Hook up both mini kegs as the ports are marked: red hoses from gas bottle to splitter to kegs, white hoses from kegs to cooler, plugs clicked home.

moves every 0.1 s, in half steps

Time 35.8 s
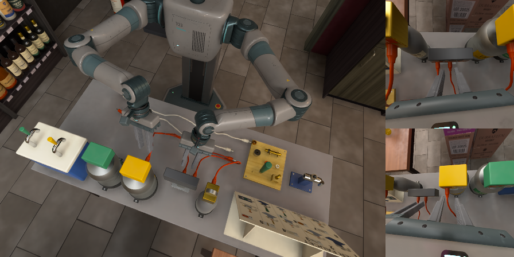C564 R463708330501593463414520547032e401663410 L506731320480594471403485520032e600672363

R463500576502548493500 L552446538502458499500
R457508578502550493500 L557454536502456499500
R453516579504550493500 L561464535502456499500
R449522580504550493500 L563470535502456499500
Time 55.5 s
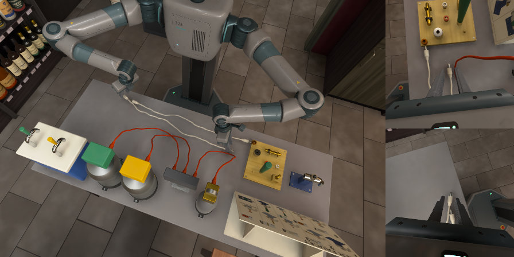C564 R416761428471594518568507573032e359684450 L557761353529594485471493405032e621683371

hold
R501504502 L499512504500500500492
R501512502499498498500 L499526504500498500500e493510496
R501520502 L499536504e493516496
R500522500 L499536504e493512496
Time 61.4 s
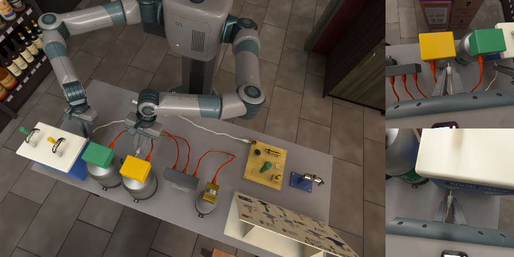C564 R386753358494594468405505532015e356679457 L455717330475593475407483532016e556664359

hold
hold
L505498503
R504496501 L507498502
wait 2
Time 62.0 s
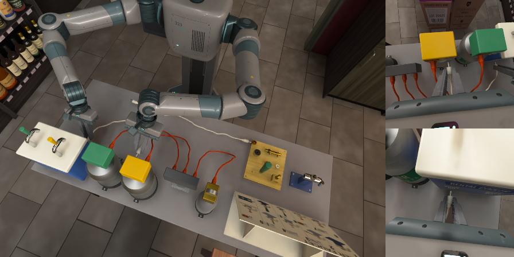C564 R387753358494594468405505532015e356679457 L455717330475593475407483532016e556664359

hold
hold
R501498496 L501496498
R499496490 L500496492
R498496486e508498483 L496496486
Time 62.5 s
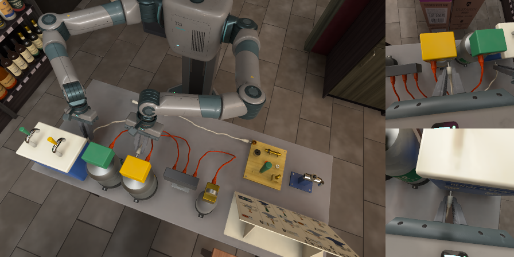C564 R387753357494594468405505532015e356679456 L455717329475593475407483532016e556664359

R495496483e509496481 L495498483
R495498481e511496478 L495498481
R492498479 L494498479
R493496473496500501500 L495498472497498503500
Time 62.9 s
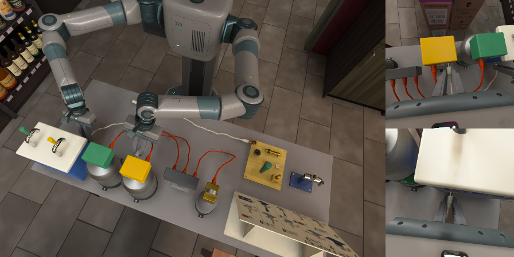C564 R386753354494595468405505532015e357678454 L454717327475593475407483532016e554665359

R491496465494500502500 L491498465495498503500
R489496458492500502500 L489498458491498505500
R487496454490500503500 L487498454489498505500
R486496456488500503500 L488498456
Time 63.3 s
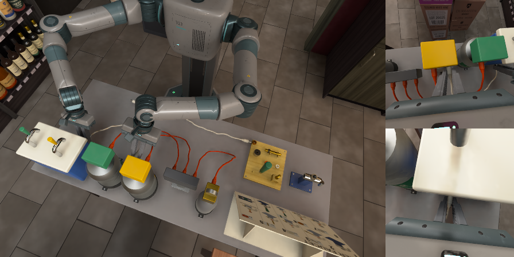C564 R384753351495595468405505532016e359679451 L453717324475593474407483532016e552666359

R490496461 L490498463
L491498467491498505500
hold
hold
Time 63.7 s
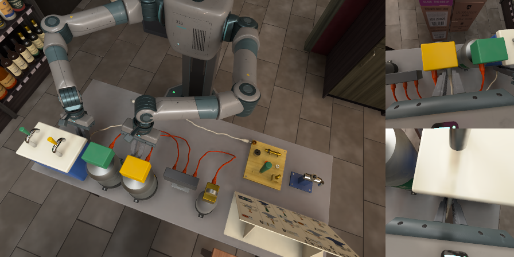C564 R384753351494594468405505532015e359679450 L453717323474593474407483532016e551666359

R498498492496500501500 L498498492497500503500
R505498511502500499500 L505498511502500501500
R506498513 L506498513
R505498509 L505498509
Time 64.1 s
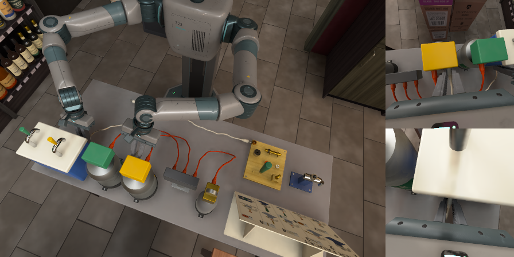C564 R384753351495595468405505532015e358678451 L453717323474593474407483532016e553665359

hold
L503498505500500500500
hold
hold
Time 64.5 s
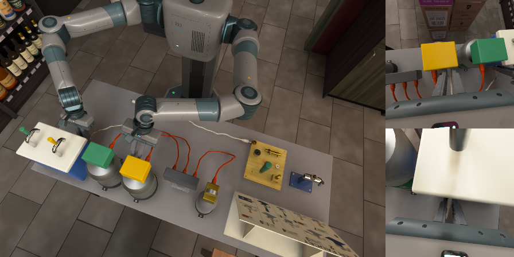C564 R384753351495595468405505532015e358678452 L453717323474593474407482531016e553665359

hold
hold
R503496503500500500500 L503496503500500500500 B500500500
hold
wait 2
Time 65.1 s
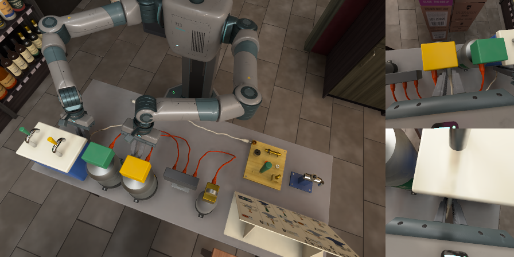C564 R384753351495595468405506532015e358678452 L453717323474593474407483531016e553665359

R502496501 L503498503
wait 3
R502496501500500500517 L503498503500500500517
hold
hold
